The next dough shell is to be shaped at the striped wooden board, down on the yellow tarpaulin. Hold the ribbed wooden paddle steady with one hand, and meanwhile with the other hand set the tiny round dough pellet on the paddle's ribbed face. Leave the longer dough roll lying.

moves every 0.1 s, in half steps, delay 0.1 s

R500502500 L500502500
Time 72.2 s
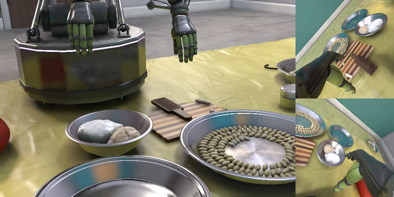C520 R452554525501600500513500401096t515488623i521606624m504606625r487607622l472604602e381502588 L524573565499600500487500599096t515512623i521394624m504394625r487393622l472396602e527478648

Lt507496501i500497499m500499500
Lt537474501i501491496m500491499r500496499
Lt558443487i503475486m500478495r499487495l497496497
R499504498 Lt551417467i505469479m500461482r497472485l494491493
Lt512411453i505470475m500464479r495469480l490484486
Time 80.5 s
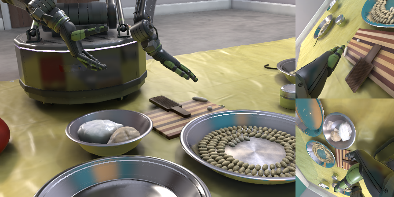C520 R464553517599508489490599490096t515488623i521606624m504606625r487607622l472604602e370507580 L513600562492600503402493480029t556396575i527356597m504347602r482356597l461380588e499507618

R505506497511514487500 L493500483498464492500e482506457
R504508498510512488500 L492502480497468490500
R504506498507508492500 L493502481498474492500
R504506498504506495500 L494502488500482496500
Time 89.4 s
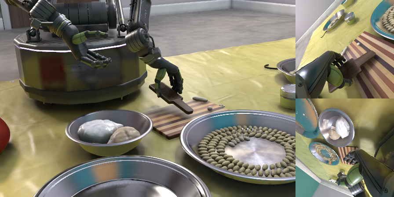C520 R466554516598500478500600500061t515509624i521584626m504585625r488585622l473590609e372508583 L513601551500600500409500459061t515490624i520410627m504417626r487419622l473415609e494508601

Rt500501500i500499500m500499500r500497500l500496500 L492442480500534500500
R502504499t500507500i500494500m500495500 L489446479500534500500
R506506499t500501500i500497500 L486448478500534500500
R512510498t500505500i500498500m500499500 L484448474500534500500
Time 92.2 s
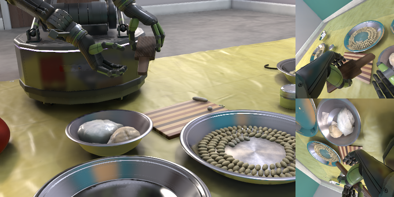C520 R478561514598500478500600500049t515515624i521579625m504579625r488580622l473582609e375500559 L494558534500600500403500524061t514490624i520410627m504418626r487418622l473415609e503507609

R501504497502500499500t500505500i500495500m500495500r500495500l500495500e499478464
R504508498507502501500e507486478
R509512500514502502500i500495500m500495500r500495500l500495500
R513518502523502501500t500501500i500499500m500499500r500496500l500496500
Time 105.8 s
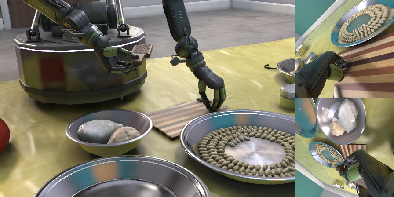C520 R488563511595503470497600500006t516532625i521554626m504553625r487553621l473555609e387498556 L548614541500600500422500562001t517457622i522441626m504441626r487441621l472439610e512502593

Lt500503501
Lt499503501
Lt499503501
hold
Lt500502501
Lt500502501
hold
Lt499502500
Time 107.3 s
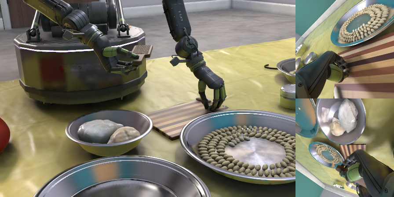C520 R488563511595503470497600500006t515532625i521554625m504553625r488554621l473555609e387498556 L548614541500600500422500562006t516463624i522442625m504441625r487441621l472439610e512502593

hold
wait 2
L500498500
L500490500
L502484499
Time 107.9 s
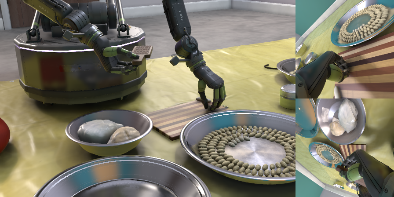C520 R488564511595503470497600501006t515532625i521554625m504553625r488554621l473555609e387498556 L548613541500600500422500562007t516464624i522441625m504442625r487441621l472439610e512502594

L501486497
L502492499
L500500500
hold
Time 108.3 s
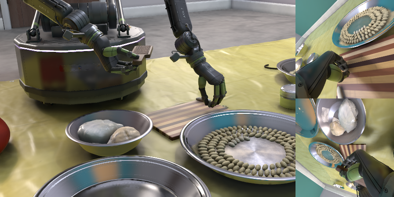C520 R488563511595503470498600500006t515532625i521554625m504553625r488554621l473555609e387498556 L548610541500600500422500562007t516464624i522441625m504442625r487441621l472439610e515502600

hold
L502492499
L500478500
L500458500
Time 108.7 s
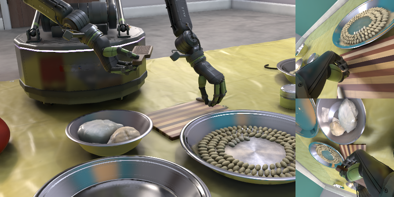C520 R488564511595503470497600500006t515532625i521554625m504553625r488554621l473555609e387498556 L548609541500600500421500562007t516464624i522441625m504442625r487441621l472439610e516502601

L499438498
L498416501e560466563
L496404500
L487398500501494502500
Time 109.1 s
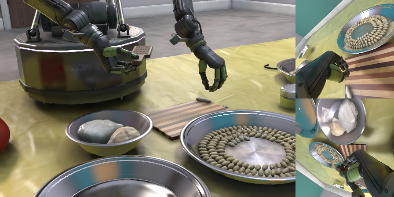C520 R488564511595503470497600500006t515532625i521554625m504553625r488554621l473555609e387498556 L548593541501600500421500562007t516464624i522441625m504442625r487441621l472439610e525498614

Rt499520493r500499499 L478400498501486502500
L467404497500482500500
L455408496500478500500e507492519
L444414497500476500500e495504507
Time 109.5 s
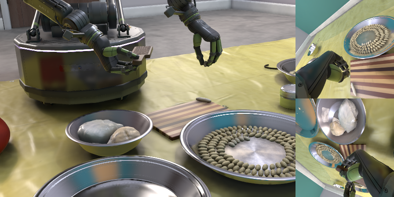C520 R488563511595502470498600500006t515532625i521554626m504554625r488555621l473555609e387497556 L543571541500600501415500553007t516464624i522441625m504442625r487441621l472439610e532492623

L435422496500474500500e478516498
L426432496500472500500e462528488
L419438495500472500500e452536478
L413446494500474500500e442540472
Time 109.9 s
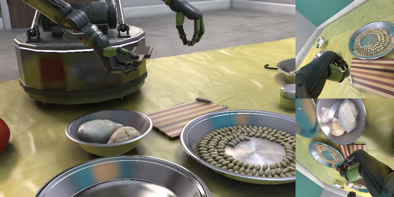C520 R488563511595503470497600500006t515532625i521554626m504554625r488555621l473555609e387498556 L528555541500600501407499536007t516464624i522441625m504442625r487441621l472439610e528495623

L406456493500476500500e433540463
L401476493499478498500e426538462
Rt500519493m501490494r500499500 L398494495500480500500e422532464
L405512495500486500500e428524470
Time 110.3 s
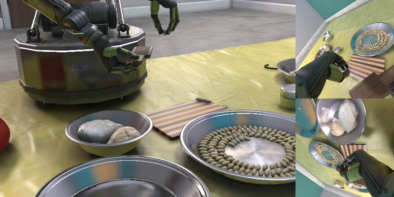C520 R488564511595503470497600500006t515532625i521554626m504554625r488555621l473555609e387498556 L507546540500600500402500520007t516464624i522441625m504442625r487441621l472439610e514503616

L420524494500492500500e441518479
L449530497
L479528499
L496518500
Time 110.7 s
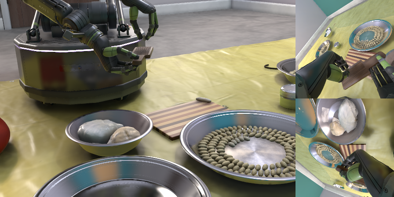C520 R488563511595503470498600500006t515532624i521554625m505554625r488555621l473556609e387498556 L493551539500600501401500514007t516464624i522441625m504442625r487441621l472439610e501507612

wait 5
L499502498
hold
hold
hold
L497510499
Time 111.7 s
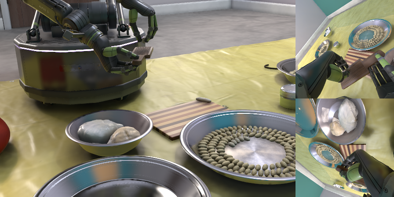C520 R488564511595503470497600500006t515532624i521554625m505554625r488555621l473556609e387498556 L493552539500600501401500515007t516464624i522441625m504442625r487441621l472439610e501507612

L496520500500498500500
L494524501500496500500
L495520498
L495516498499498498500
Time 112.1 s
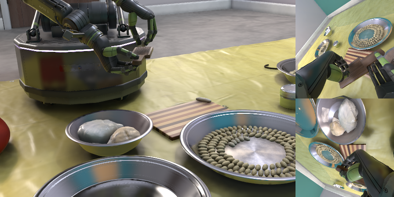C520 R488564511595503470497600500006t515532624i521554625m505554625r488555621l473556609e387498556 L492555539500600501401500513007t516464624i522441625m504442625r487441621l472439610e500507612

L497516499499498498500
hold
hold
hold
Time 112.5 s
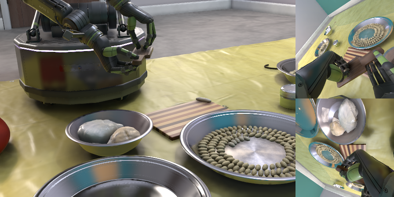C520 R488564511595503470497600500006t515532624i521554625m505554625r488555621l473556609e387498556 L491558539500600500401500512007t516464624i522441625m504442625r487441621l472439610e498508612

Lt499513500i499489500m500488500r501491500l500489500
Rt501519494i499492496m500490495r500498499l501500500 Lt499525500i499478500m500481500r500477500l500478500
Lt499535500i499467500m500468500r500468500l500468498
Lt500529500i500472500r500474501l498474496
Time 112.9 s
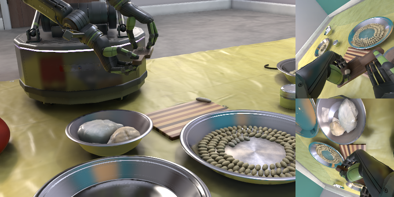C520 R488563511595503470498600500006t515532624i521554625m504554625r487555621l473556609e387498556 L491558539500600500401500512037t515479625i521426626m504428626r487426622l472424610e498508612

Lm500482500r500483500l500485496
Rl499501500 Lm500491499
hold
hold
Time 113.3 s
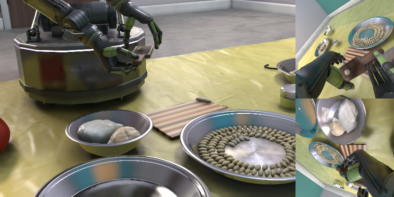C520 R488564511595503470497600500006t515532624i521554625m504554625r487555621l473556609e387498556 L491558539500600500401500512083t515503624i521404626m504405625r487404622l472404606e498508612

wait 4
L499500498
L499496498
L498492496
L498494492
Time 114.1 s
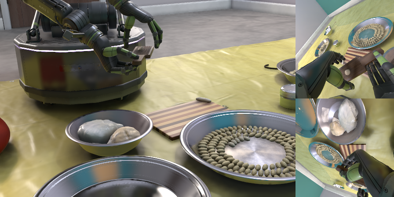C520 R488564511595503470497600500006t515532624i521554625m504554625r487555621l473557609e387498556 L491557539500600500401500512084t515503624i521404626m504403625r487404622l472403606e498508612

L498498488
L498502488
L498502488
L497502486
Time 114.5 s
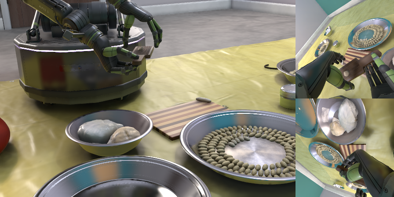C520 R488564511595503470497600500006t515532624i521554625m504554625r487555621l473557609e387498556 L491556537500600500401500512084t515503624i521404626m504403625r487404622l472403606e498508610

L497502486
L498502488
L500502491
hold
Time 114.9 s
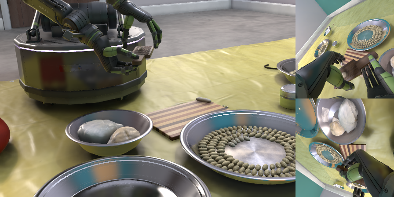C520 R488564511595503470497600500006t515532624i521554625m504554625r487555621l473557609e387498556 L490556534500600500401500512084t515503624i521404626m504403625r487404622l472403606e497508607

L499502498
hold
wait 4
L502514499t500498500m500501500r500503500l500502501
L502526499t500492501i500503500m500503500
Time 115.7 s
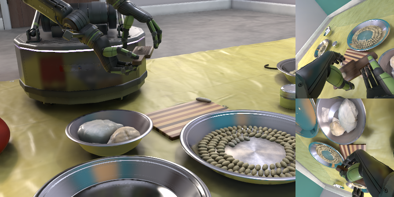C520 R488564511595503470497600500006t515532624i521554625m504554625r487555621l473557609e387498556 L490556534500600500401500512084t515503624i521404626m504403625r487404622l472403606e496508606

L502532499t500498500i500500499m500501500e504498500
L502530499t500493500i500503500m500503500e506498499
L502518499t500501500i500499500m500501500
Lt500493500i500504500m500504500
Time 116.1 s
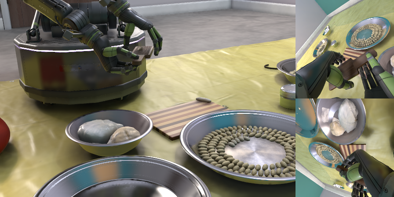C520 R488564511595503470497600500006t515532624i521554625m504554625r487555621l473557609e387498556 L491562533500600500401500512076t515497625i521406625m504406625r487407622l472405607e497508606

Rt500519494i500493498m501489494 L500502500498500501500t500503500i500501500m500501501
hold
Lm500499500
Lt500498500i500504500m500505500r500504500l501504502
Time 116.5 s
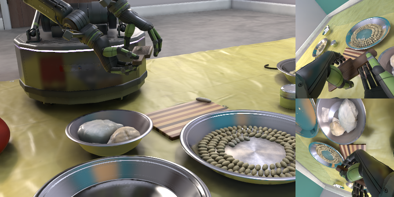C520 R488564511595503470497600500006t515532625i521554625m503553625r487555621l473557609e387498556 L491562533500600499401500512076t515498625i521407626m504407626r487407622l472405607e497508607

Lt500497500
Li500504500m500505500
Lt500498500i500504500m500505500r500504500l500507501
Lt500498500i500505500m500505500r500504500l500507501
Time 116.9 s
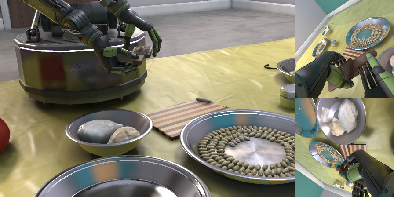C520 R488564511595503470498600500006t515532625i521554625m503553625r487555621l473557609e387498556 L491562533500600499401500512069t515496625i521411625m504413626r487410622l473409609e497508607

Lt500497500m500505500r500504500l500506500
Li500505500m500505500r500504500l500504500
Lt500497500i500505500m500505500r500505500l500504500
Lt500502500i500505500m500500499l500505500
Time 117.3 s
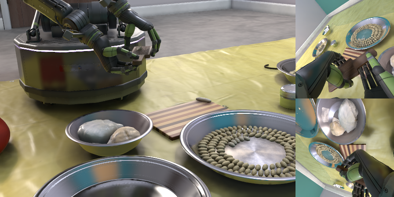C520 R488564511595503470497600500006t515532625i521554625m503553625r487554621l473557609e387498556 L491562533500600499401500512061t515494625i521417625m504418626r487415622l473417609e497508607

Ri499492497 Lt500499500i500501500m500501500r500507500l500503500
Lt500492500i500502500m500502500
Lt500484499i500505499m500504499
Lt500483499i500507499m500504499r500502499
Lt500483499i500508499m500506499r500503499l500502500
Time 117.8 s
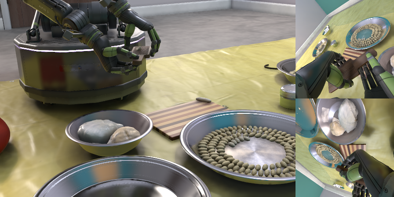C520 R488563511595502470498600500006t515532625i521554625m503553625r487554621l473557609e387498556 L491562533500600500401500512059t516493625i521419625m504419625r487420622l473421609e497508607

hold
Lr501503500
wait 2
R500504500500500500500t500510497i500496498m501495497r500499500
Rt500501500i500499500m500499500r500499500
Rt500498500i500502500m500502500r500502500l500502500
Rt500496500i500504500m500504500r500504500l500505500
Rt500491499i500513500m500513499r499513500l499511500
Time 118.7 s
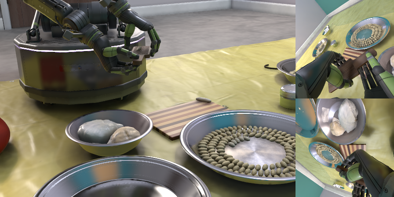C520 R488564511595503470497600500009t515530625i521555626m503554625r487555621l473557609e387498556 L491562534500600500401500512059t516493625i521419625m504419625r488420622l473423609e497508607

Rt500480499i500522500m500524500r500518500l498520501
Rt500486499i500518500r500521500l500517500
Rt500492500i500513500l500512500
Rl501507500
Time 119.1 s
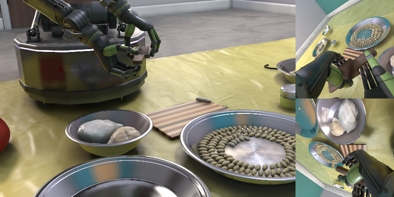C520 R488564511595503470497600500045t515515624i521574626m503575625r487573621l471575610e387498556 L491563533500600499401500512059t516493625i521419625m504420625r488420622l473423609e497508607

Rt500501500
Rt500501500
Rm501500500
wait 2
R492502502
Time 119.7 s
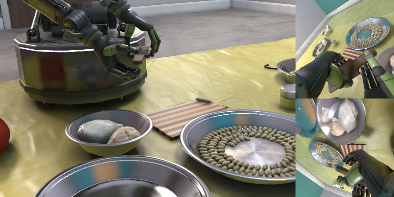C520 R488564511595503470497600500050t515514624i521579626m504579625r487580621l472582610e387498556 L491562533500600499401500512059t516493625i521419625m504420625r488420622l473423609e497508607

R480502506 L502502499
R461502511e454520529 L505502497
R443500516 L513504495
R428490522 L523508492
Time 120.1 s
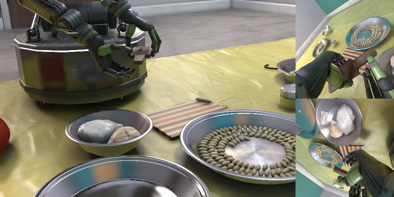C520 R482563513595503470497600501050t515514624i521579626m504579625r487580621l472582610e382500559 L492563533500600499401500512059t516493625i521419625m504420625r488420622l473423609e497508606

R424480524 L536512490
R431476523e424510549 L546522494500494500500
R444474518e442510553 L555532501500488500500
R462480513e460504536 L554544512500484500500
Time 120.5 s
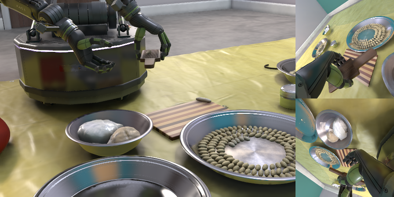C520 R467559518595503470497600501050t515514624i521579626m504579625r487580621l472582610e365503568 L500566532500600500400500509059t516493625i521419625m504420625r488420622l473423609e500507606

R475490508e473500518 L550552526500480500500
R490498503 L540558538500476500500
L532562544500472500500
L525564543500472500500
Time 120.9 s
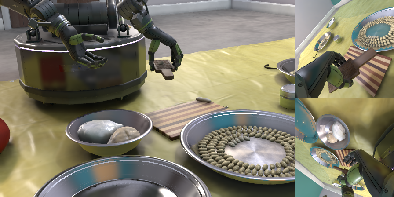C520 R462556519595503470497600500050t515514624i521579626m504579625r487580621l472582610e359504574 L510578538500600500400500493059t516493625i521419625m504420625r488420622l473423609e502507608

R500502500 L519568540500474500500e497500495
L513572534500476500500e503498480
L510574528500478500500e494500471
L504572521500480500500e480502465
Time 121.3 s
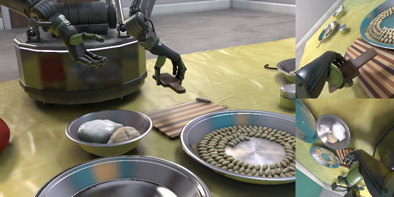C520 R462556519595502470498600500050t515514624i521579626m504579625r487580621l472582610e359504574 L514593547500600500404500473059t516493625i521419625m504420625r488420622l473423609e500507606

L498566513500486500500e476502458
L495556507500492500500
L496546505
L496532502
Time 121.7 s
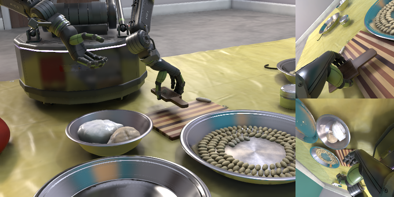C520 R462556519595502470498600500050t515514624i521579626m504579625r487580621l472582610e359504574 L514606549500600499407500464059t516493625i521419625m504420625r488420622l473423609e496507598

L496520500
hold
L500504500
hold
hold
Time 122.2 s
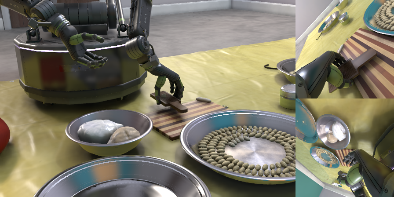C520 R462556519595502470498600500050t515514624i521579626m504579625r487580621l472582610e359504574 L513609550500600499407499465059t516493625i521419625m504420625r488420622l473423609e493507593

L508506498502502499500
L515508494
L519512493502502499500
L521514493500504500500
